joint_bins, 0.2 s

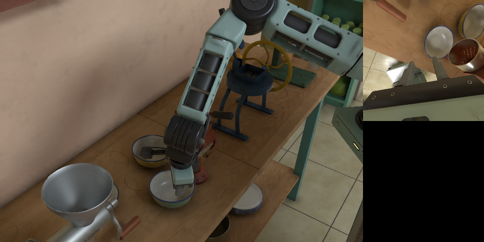R joints 39 68 53 106 95 -65 -120, 711 -196 175, 0 -29 -96, 0 -96 29, 43. Torso joints 905. Camera 846 587 956, -14 -80 -59, -99 16 2

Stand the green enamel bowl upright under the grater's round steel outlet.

done
